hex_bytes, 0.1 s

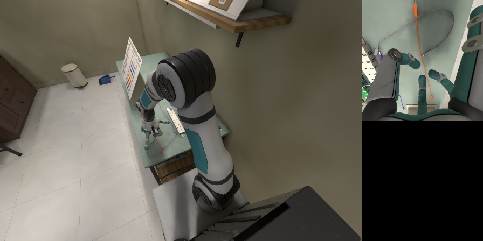R -172 702 460, 0 100 0, -86 0 51, 26, tips 0 -21 132, 112 -37 129, 12 17 132, -13 17 132, -112 -36 131. Base. Head -25 51. Camera 780, 0 78 63, 100 0 0

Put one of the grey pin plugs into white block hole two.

80D803867800800800D4E800800800800800800800800800800800800800800800800800800800800
